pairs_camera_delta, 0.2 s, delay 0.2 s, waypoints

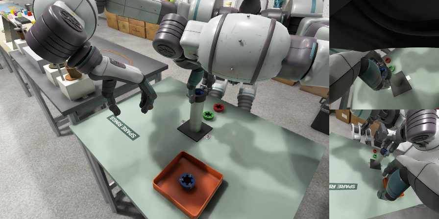R -100 -7 550, 3 79 62, 95 -21 23, 56, tips 22 19 153, 30 96 155, 6 96 155. L 120 -55 670, 2 78 63, -71 45 -54, 50, tips 22 -23 153, 30 -94 155, 6 -93 155. Camera 544, -3 -79 -61

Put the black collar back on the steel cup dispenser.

R: position x=-1 y=-2 z=+1 rotation rx=+0.2 ry=+0.2 rz=-0.2 grip=+1 thumb thumb_x=+0 thumb_y=+0 thumb_z=+0 index index_x=+0 index_y=+0 index_z=+0 middle middle_x=+0 middle_y=+0 middle_z=+0 | L: position x=+0 y=+0 z=+2 rotation rx=+0.1 ry=+21.1 rz=+15.9 grip=+4 thumb thumb_x=+0 thumb_y=+3 thumb_z=+0 index index_x=+0 index_y=-2 index_z=+0 middle middle_x=+0 middle_y=+0 middle_z=+0
